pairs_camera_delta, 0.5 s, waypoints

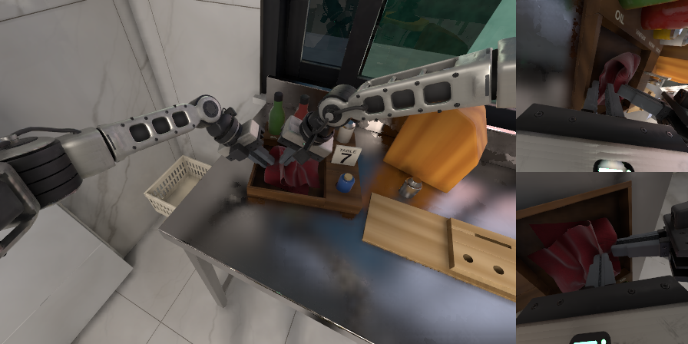R 71 -32 585, -37 42 83, -89 -40 -19, 2. L 23 -28 603, 67 48 57, 73 -33 -60, 14. Base. Head 0 49. Camera 472, 0 -66 -75

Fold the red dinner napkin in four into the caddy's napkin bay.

R: position x=-1 y=+1 z=+0 grip=-1 | L: position x=-30 y=-20 z=-23 grip=+1 | base forward=+0 left=+0 turn_left=+0.0 | head pan=+0.1 tilt=+0.0
